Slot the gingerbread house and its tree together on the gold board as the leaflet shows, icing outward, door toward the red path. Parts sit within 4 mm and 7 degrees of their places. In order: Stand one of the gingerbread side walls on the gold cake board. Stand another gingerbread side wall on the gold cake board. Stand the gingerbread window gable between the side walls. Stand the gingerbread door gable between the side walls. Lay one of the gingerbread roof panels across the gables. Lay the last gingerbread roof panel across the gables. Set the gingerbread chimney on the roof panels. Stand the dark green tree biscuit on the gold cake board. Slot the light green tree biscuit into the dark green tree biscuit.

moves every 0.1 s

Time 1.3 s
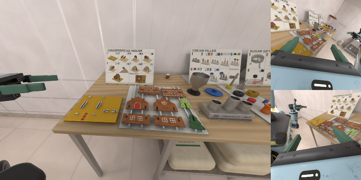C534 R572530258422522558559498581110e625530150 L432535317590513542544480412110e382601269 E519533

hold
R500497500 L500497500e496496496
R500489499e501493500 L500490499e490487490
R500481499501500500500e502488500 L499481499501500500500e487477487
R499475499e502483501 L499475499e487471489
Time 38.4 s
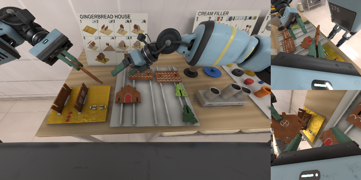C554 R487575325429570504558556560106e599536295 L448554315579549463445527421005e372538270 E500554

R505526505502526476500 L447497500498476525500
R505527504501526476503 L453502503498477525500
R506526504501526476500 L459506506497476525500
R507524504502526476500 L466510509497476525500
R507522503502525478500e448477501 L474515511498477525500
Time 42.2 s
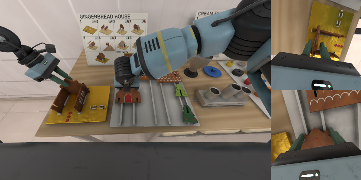C554 R492605328499594534600500501085e560517299 L421583322536593502505500400028e362535255 E500554

R500483500e501496499 L494481500499499500500e500492498
R500474499e504482494 L493474500498499500500
R497468500502498501500 L499474502494496499500
R490466500506495502500 L510479505487492497500
R480466501511490505500 L522482509480488495500
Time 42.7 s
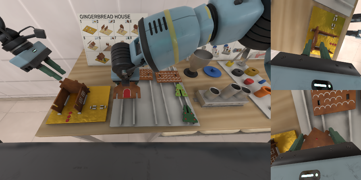C554 R490592328497592538600501505085e561509296 L420572323539592495511490401028e364531258 E500554

R469466502517484507500 L530481512474485493500
R461466501521480509500 L534480513471483493505
R456465500524478510500 L536479513470483492500e531492537
R456466499523478511500 L537480512471483492507
R459468498521479510500e496497498 L537482512472483493500
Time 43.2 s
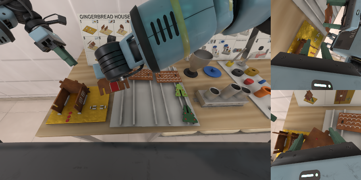C554 R470573329466570563591508541085e559502292 L438561330557575465533441427036e380527278 E500554

R468475498517484508500e497500500 L536488509476485494500
R480484498511489505500 L533495503482489495500
R490492499506494503500 L525500499489493497500
R497497500 L515504497495497498500
L507503497499499499500
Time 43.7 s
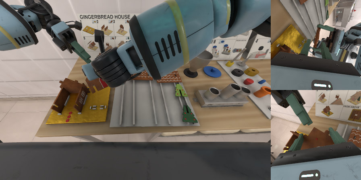C554 R460566328448554566581506558085e558503293 L453559332569558456538420454036e387529284 E500554

hold
R500500500 L500500500
hold
hold
L506503495500499500500
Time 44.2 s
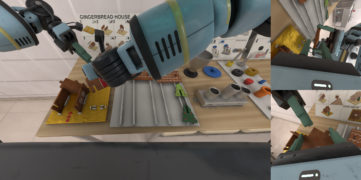C554 R460566328449554566581506558085e558503293 L454559331569558457538420454036e386530284 E500554

L512506490501499500492
L516509488
L516511489501499500492
L511509493
L505504497500500500474
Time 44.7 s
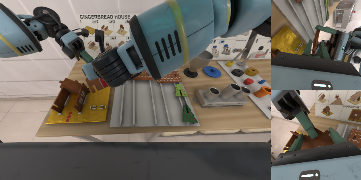C554 R460566328449554566581506558085e558503293 L461564326570559459539421453019e384531282 E500554

hold
hold
L500500500
R500500500500500500521
hold
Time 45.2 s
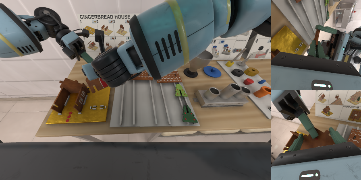C554 R460566328449554566581506558095e558503293 L461564326569559458539421453005e384531283 E500554

hold
hold
R500499499 L500500500
R504496495
R509492490
